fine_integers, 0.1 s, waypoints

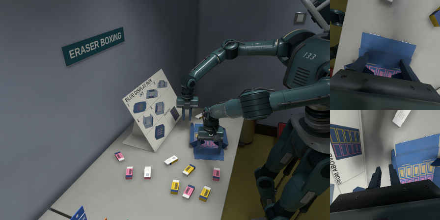R 564 -121 69, 0 1 -100, -100 0 0, 22. L 451 73 14, 0 0 -100, 100 0 0, 84. Base. Camera 539 937 728, 12 -86 -50, -99 -12 -3
56381,-12065,6883,-22128,22172,45,2212,45082,7305,1368,-22160,-22258,-21,8361,0,0,0

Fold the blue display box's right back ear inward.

57432,-12444,2883,-22168,22243,122,4012,45075,7309,-12,-22100,-22295,-22,8397,-3,-1,1
